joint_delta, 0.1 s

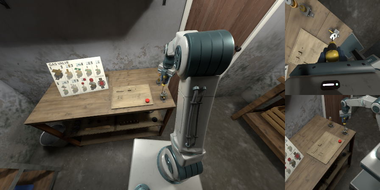R joints -18 20 -18 100 7 61 36, 542 31 221, 0 0 -100, -62 -79 0, 33. Torso joints 523. Camera -1 155 690, 64 5 -77, 7 -100 0

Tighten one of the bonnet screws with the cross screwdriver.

R443515428498534499804491 T501
